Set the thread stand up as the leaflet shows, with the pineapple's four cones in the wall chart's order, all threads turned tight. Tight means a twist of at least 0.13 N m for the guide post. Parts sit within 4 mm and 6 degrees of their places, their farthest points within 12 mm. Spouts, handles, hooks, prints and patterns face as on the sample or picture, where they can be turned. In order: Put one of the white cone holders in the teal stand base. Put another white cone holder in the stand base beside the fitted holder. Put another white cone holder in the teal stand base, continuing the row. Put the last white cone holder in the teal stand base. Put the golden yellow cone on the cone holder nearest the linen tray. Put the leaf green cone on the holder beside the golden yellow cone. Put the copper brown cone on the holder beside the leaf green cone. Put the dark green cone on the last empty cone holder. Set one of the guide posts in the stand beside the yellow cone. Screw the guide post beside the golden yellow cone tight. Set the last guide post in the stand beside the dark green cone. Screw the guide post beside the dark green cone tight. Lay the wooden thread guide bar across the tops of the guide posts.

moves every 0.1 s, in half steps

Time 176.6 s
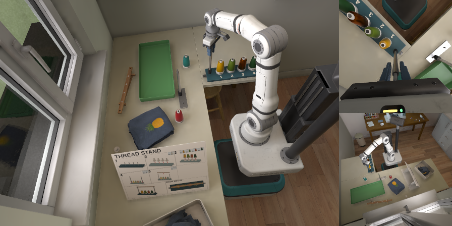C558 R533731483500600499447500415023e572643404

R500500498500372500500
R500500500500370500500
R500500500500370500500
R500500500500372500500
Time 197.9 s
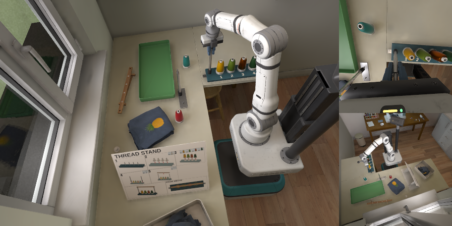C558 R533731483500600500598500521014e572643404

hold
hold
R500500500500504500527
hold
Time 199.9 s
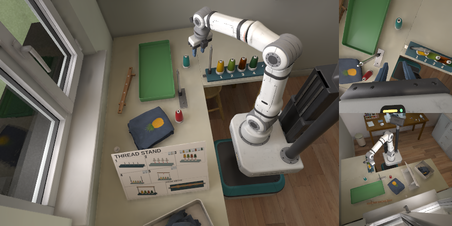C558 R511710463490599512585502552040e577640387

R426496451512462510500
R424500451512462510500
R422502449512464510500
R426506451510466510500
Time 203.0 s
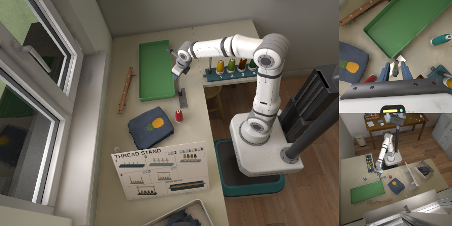C558 R482734448473595518557500582025e569641389

hold
hold
hold
hold
R502490504
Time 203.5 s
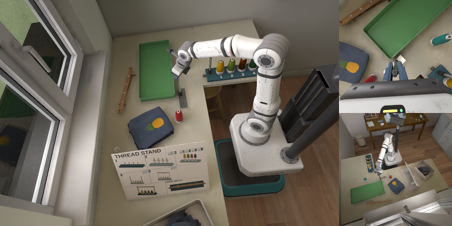C558 R482734448473595518557500582013e569641389

R506476508
R523456513500502500500
R545438518502508500500
R569430519502516500500
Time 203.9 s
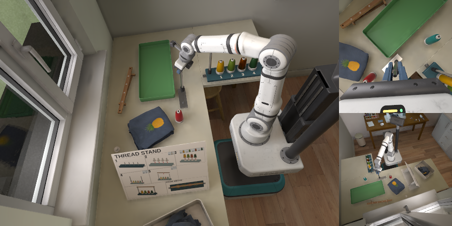C558 R488724451473594519559500581013e574640387

R587434517502520500500
R599444514500522498500
R607450512500524498500
R608454510500524500500
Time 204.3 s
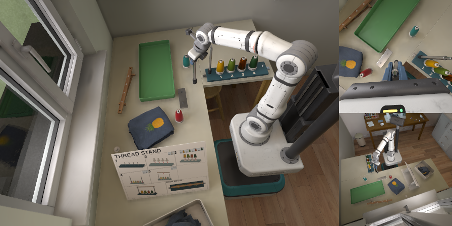C558 R508713454477595523571500570013e586640377

R610456508500526500500
R610456508500528500500
R610458510500528498500
R611460512500528498500
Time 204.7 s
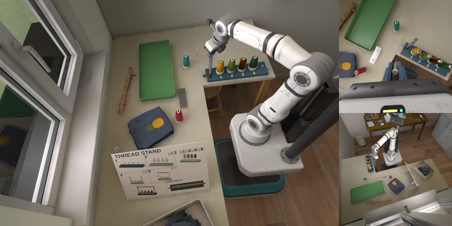C558 R530704455481594527583501556013e594641364

R611462516500528498500
R613468520500530500500
R613472526500530500500
R613476532500530498500
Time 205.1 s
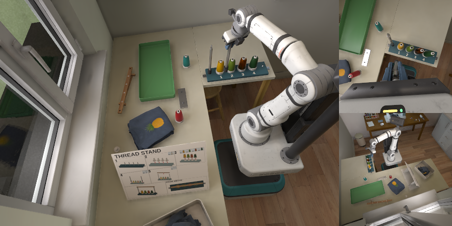C558 R553698460486594530592501538013e593643355

R611482538500530498500
R612488542500532498500
R612492548500532498500
R610496552500530498500
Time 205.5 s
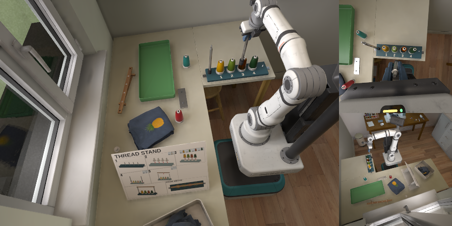C558 R575695468493595532598501518013e585643355

R608500556502528498500
R606506558502528498500
R604512558500528500500
R602524558500528500500
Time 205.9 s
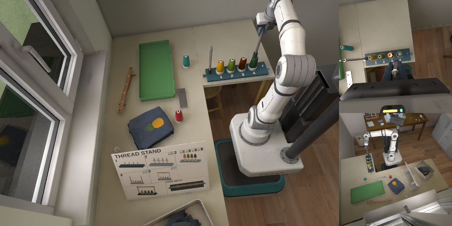C558 R596696479499595533600501499013e581641366

R598538554500528500500
R588556549500526498500
R576578541500524498500
R557590532500522498500
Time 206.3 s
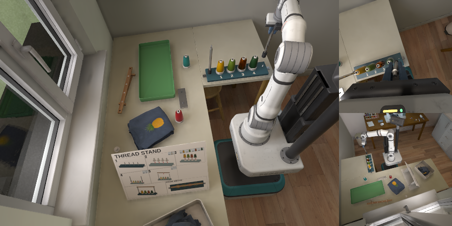C558 R613709488506595532598500481013e583640379

R537590521500520500500
R518576511500514500500
R508558504500510500500
R502536502
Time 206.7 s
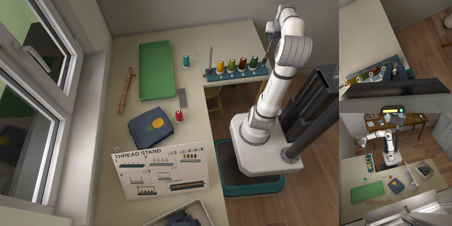C558 R617723490509594532596500472013e586640386

R500522500500504500500
R500512500
R500506500
hold
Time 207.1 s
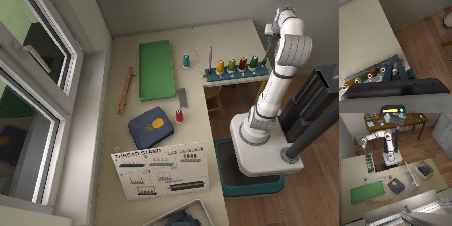C558 R617725491509595531596500471013e586640387

hold
hold
R500506500
R500512500
R500516500
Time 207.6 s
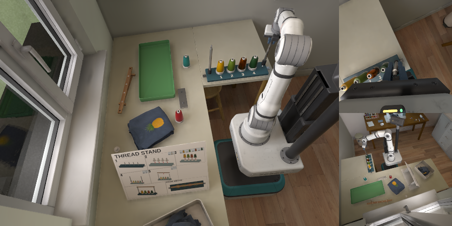C558 R617727491509595531596500471013e586640388

R498516500
R498518500
R500518500
hold
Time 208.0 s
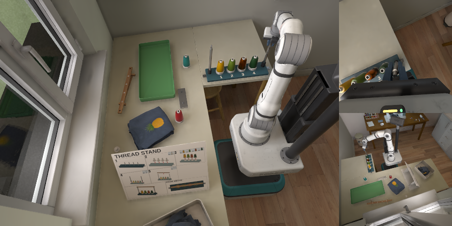C558 R617730490509595531596500471013e586640389

R500502500
hold
hold
R500502502500500500516
hold
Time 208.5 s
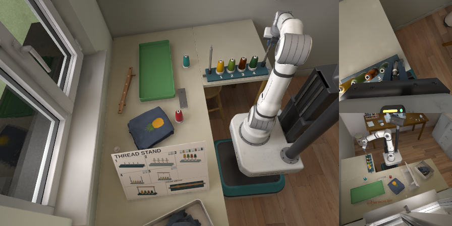C558 R617730490509595531596500471014e586640389

hold
hold
hold
hold
R500500500498500500500
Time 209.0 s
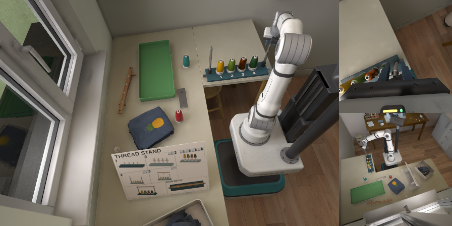C558 R617731491509595531596500471029e586640389

R498498498492500502500
R498498496484494505500
R496498494478460503500
R496500494474422501500
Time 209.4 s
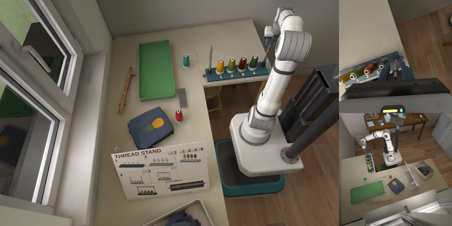C558 R616730490503598521599499488029e588641393

R498500494474400499500
R498502494476394497500
R500500494478394491500
R500500494481394487500
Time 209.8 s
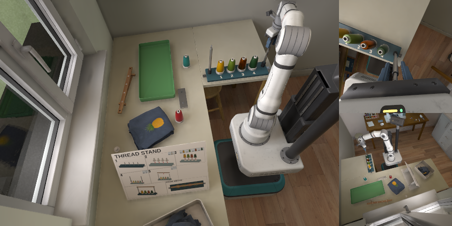C558 R616730489498600504582500558029e591642401

R502500498488394490500
R502500498494394496500
R500500500500396500500
R498500500502396500500
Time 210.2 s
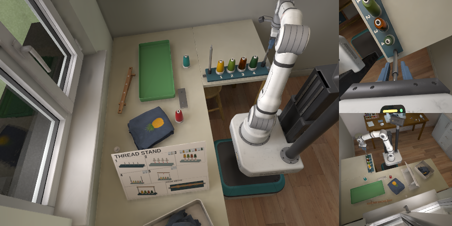C558 R616731488499600500522500598029e591643404

R500500500500396500500
R500500500500394498500
R500498500500394500500
R500498500500394500500
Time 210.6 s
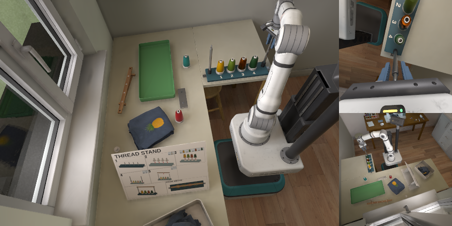C558 R616730488500600499450500587029e591643403

R500500500500394500500
R500500500500402500500
R498500500500436500500
R500500500500474500500
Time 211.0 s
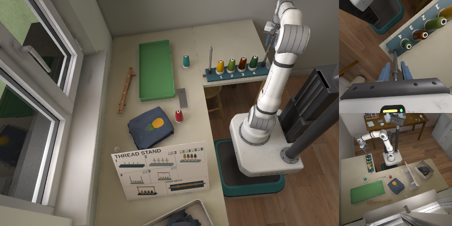C558 R616731488500600499412500547029e591643403

hold
hold
hold
R500500500500500500479
hold
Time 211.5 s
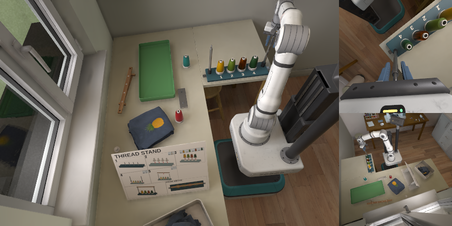C558 R616731488500600500412500547029e591643403

hold
hold
hold
hold
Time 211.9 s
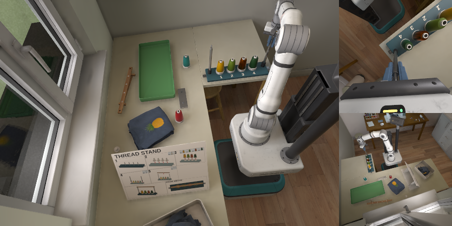C558 R616731488500600500412500547013e591643403

R500498500500526500500
R500500500500570500494
R500500500500604500500
R500500500500616500500
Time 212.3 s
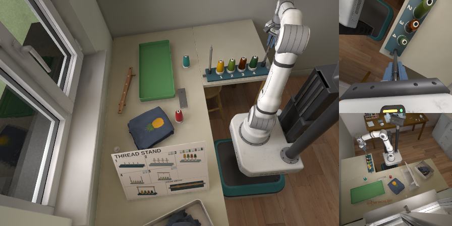C558 R616731488500600499445500584013e591643404

R500500500500620500500
R498500500500620500500
R498500502500620500500
R500500502500620500500
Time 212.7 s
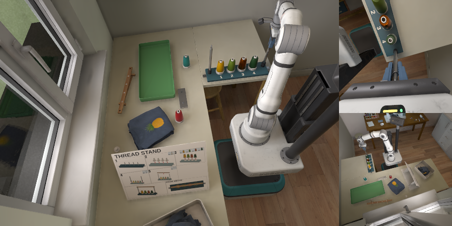C558 R616731488500600499526501597013e591643404

R500500502502620500500
R500500502502620500500
R500500502500620500500
R500500502500620500500
